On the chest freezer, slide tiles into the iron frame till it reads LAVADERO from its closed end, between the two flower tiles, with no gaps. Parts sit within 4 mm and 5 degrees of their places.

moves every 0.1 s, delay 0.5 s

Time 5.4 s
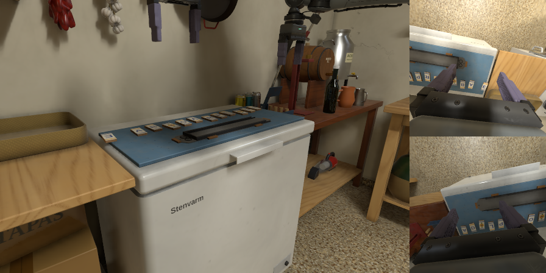C518 R575505481500600500422500438094e658451446 L479490403500600500422500438094e561451368

hold
B501501497
B503502488
B505504475
B508506463
B511507452
B513508444
B515510436
B517511430
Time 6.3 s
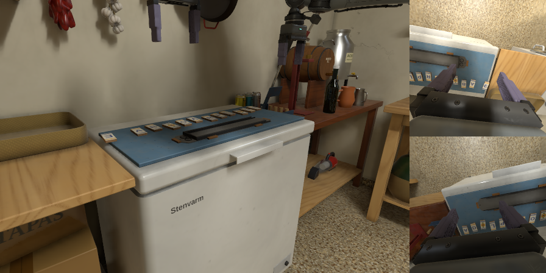C518 R576505483500600500420500440094e658451446 L478490407500600500420500440094e560451369

B517511426
B517511425
B517511425
B517511428
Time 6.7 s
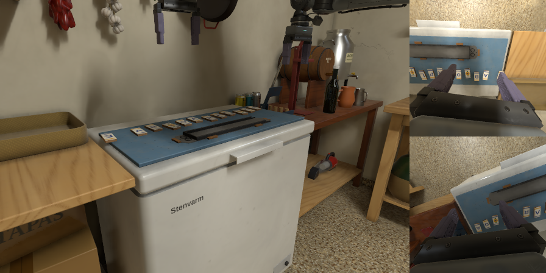C518 R586505495500600500412500453094e661451445 L478491435500600500412500453094e553451383

B516510432
B514509439
B512508447
B510507457
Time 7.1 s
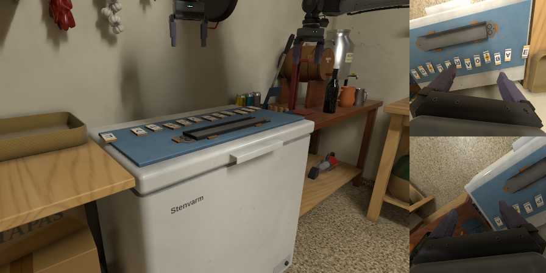C518 R603505508500600500403500474094e665451443 L484491474500600500403500474094e546451407

B508505467
B505503479
hold
hold
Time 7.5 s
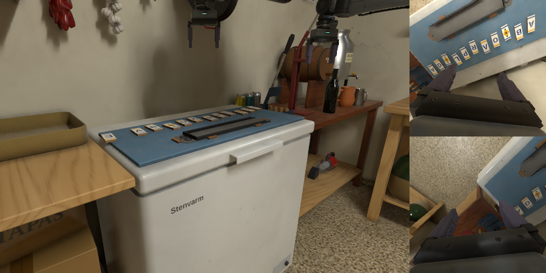C518 R621505517500600500400500494094e668451441 L497490508500600500400500494094e544451430

hold
hold
hold
L490507493500496500460
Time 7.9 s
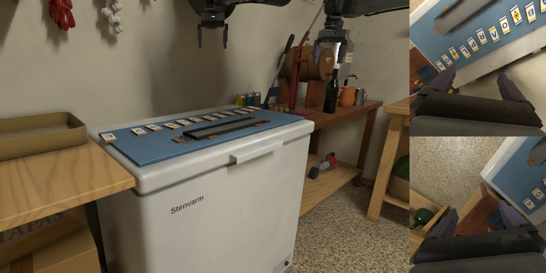C518 R629505520500600500400500503094e670451439 L505490522500600500400500503094e545451442

L479515485500491500460
L471520477500487500460
L467522473500484500500
L465522470500483500461
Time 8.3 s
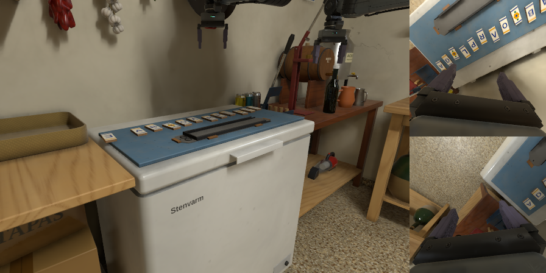C518 R629505520500600500400500503094e670451439 L505490521500600500400500503094e545451442

L466520468500483501500
L468517467500483501500
L470514466500484500500
L472512465500484500500
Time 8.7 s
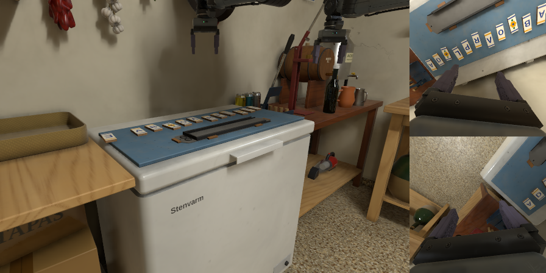C518 R629505520500600500400500503094e670451439 L495497514500600500401500487077e544452439

L474510463500483500500
L475508462500483501500
L477505463499484501500
L483503470499487500500
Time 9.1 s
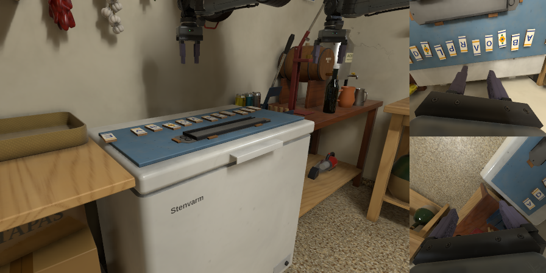C518 R629505520500600500400500503094e670451439 L480506499500600500408500462045e542453434

L488501478500491500500
L494500489500495500500
hold
hold
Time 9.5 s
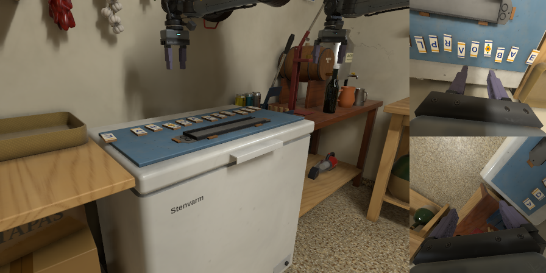C518 R629505520500600500400500503094e670451439 L468510483500600500420500440045e541453430

hold
hold
R500503500 L500503500
R500508500e500508500 L500508500e500508500
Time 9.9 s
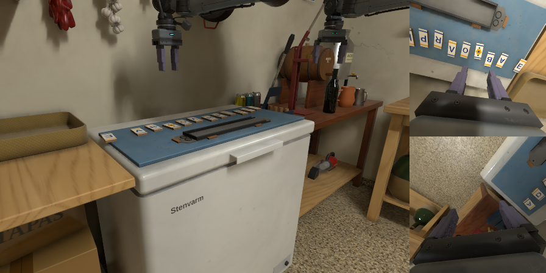C518 R629505520500600500400500503094e670451439 L464510475500600500428500431045e540454428

R500514500e500516500 L501514500e500516499
R500518499e500520500 L501518500e500520499
R500522500e500520500 L500522500e500520500
R500525500e500520500 L499525500e501520501
R500524500e500520500 L500524500e501520501
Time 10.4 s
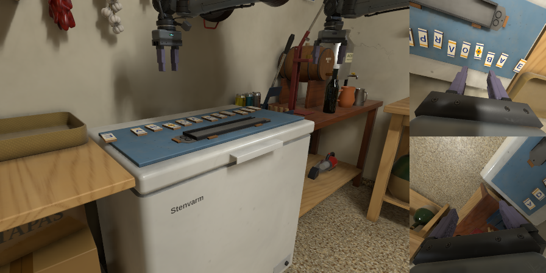C518 R629506520500600500400500503094e670451439 L464511475500600500428500431045e540454428

R499521500e500520500 L500522500e500520501
R500520500e500520500 L500520500e500520500
R500518500e500520500 L500518500e500520499
R500519500e500520500 L500519499e500520500
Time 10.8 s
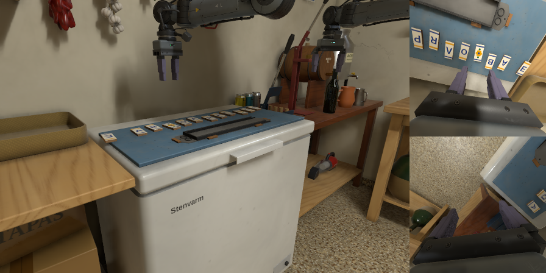C518 R629516520500600500400500503094e670459439 L464520475500600500428500431045e540461428

R500520500e500520500 L500521500e500520500
R500519500e500520500 L500519501e500520500
R500519500e500520500 L500519500e500520500
R500520500e500520500 L500520500e500520500
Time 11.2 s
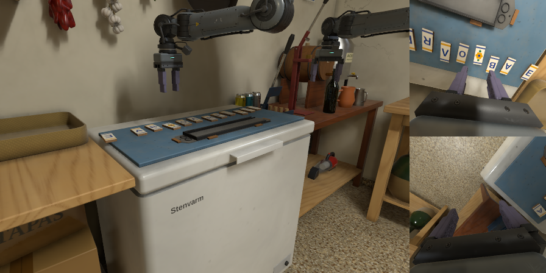C518 R628525520500600500400500503094e670468439 L464530475500600500428500431045e541470428

R500520500e500520500 L501520500e500520500
R500520500e500520500 L500520500e500520500
R500520500e500520500 L500520500e500520500
R500519500e500520500 L500519500e500520500
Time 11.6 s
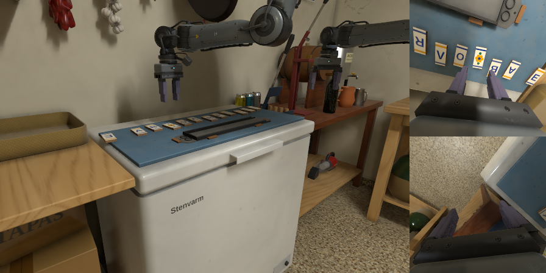C518 R628534520500600500400500503094e670477439 L464539475500600500428500431045e541479428

R500519500e500520500 L500519500e500520500
R500518500e500520500 L500518500e500520499
R500516500e500520500 L500515500e500520499
R500511500e500516500 L500511500e499516499
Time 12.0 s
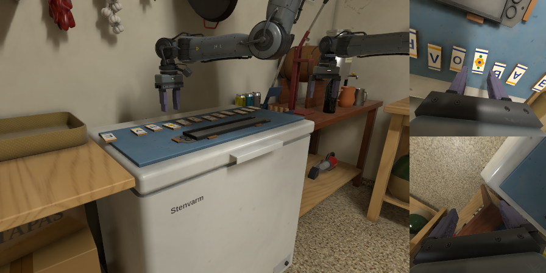C518 R628543520500600500400500503094e670486439 L464548475500600500428500431045e541488428

Re500508500 Le499508500
hold
hold
hold
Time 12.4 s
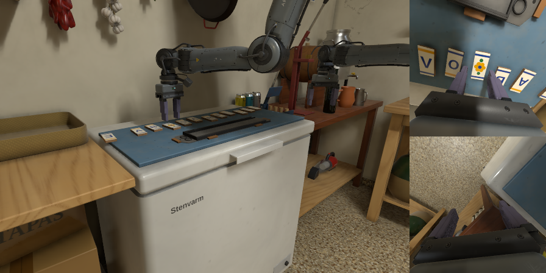C518 R628551520500600500400500503094e670495439 L464556475500600500428500431045e541497428

R500501500
L500501500
L500505497
L501509494500501500500
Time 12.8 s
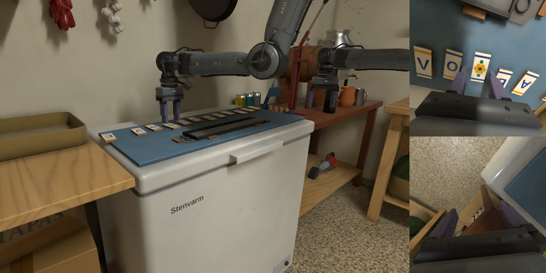C518 R628553520500600500400500503094e670499439 L464558475500600500428500431045e540502428

L502511495
L501509498
L500505500
L499502500
hold
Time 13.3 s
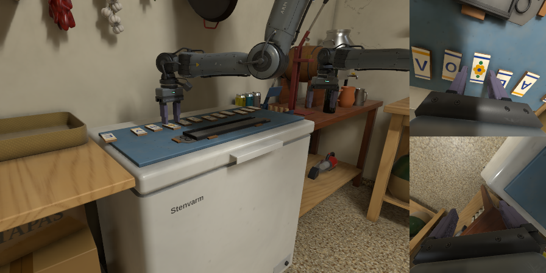C518 R628553520500600500400500503094e670499439 L464559474500600500428500431045e540501428

L500500500500500500485
hold
hold
hold
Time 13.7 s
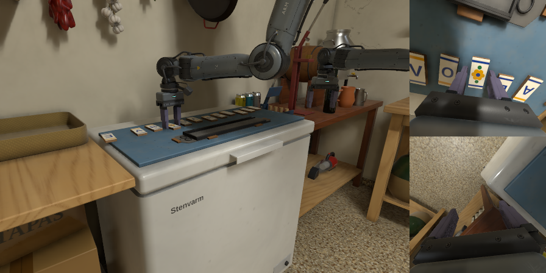C518 R628553520500600500400500503094e670499439 L464563473500600500427500431045e542502428

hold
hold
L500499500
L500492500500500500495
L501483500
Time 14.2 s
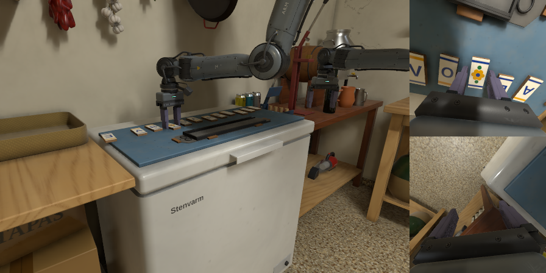C518 R628553520500600500400500503094e670499439 L464563473500600500427500431037e541502428

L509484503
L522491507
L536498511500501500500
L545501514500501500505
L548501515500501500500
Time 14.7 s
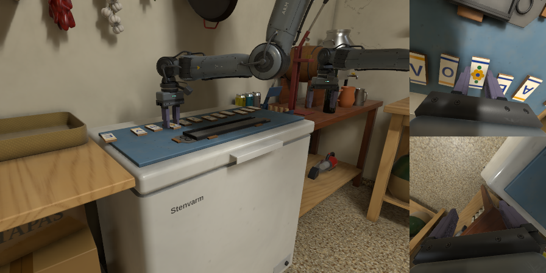C518 R629553520500600500400500503094e670499439 L464561473500600500427500431034e541502427

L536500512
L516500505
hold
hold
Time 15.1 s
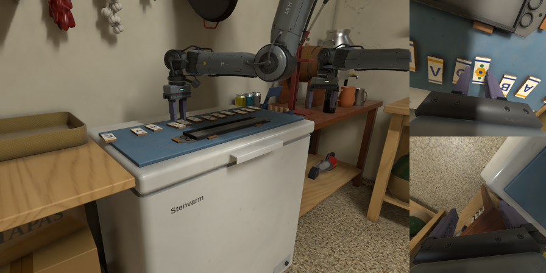C518 R628553520500600500400500503094e670499439 L473556476500600500427500432029e546503424

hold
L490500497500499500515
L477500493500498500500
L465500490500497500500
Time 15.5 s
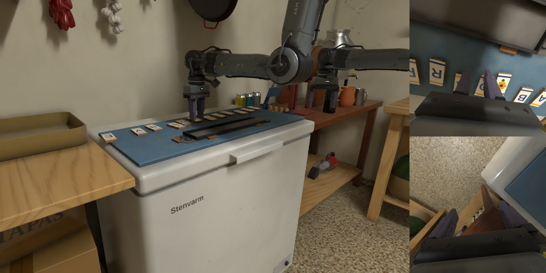C518 R629553520500600500400500503094e670499439 L488557481499600500426499432030e553504418

L462500489500497500500
L467503491500498500500
L477506493500499500500
L489504496500499500500
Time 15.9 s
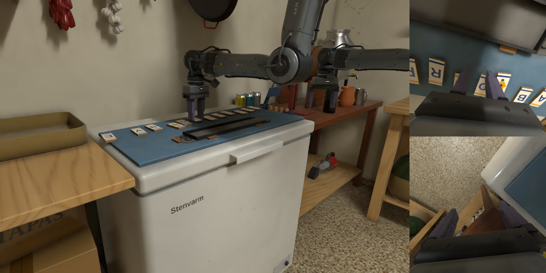C518 R629553520500600500400500503094e670499439 L487557480500600500427500432044e552504419

L496501499
hold
hold
L501500500500490500540
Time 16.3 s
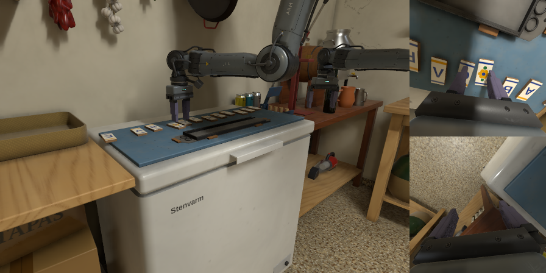C518 R628553520500600500400500503094e670499439 L471557476500600500429500429045e545503425

L501500500500478500500
L500500500500469500500
L500500500500463500500
L500500500500461500500
